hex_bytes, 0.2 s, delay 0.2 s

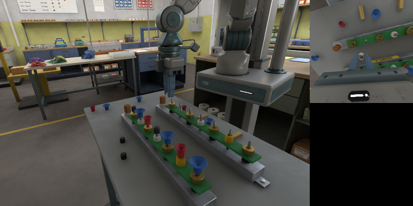R 42 200 554, -1 100 0, 35 1 -94, 19. Base. Camera 326, -1 40 92, 100 4 0

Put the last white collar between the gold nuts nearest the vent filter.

8238148198057F37FEDE2800800800
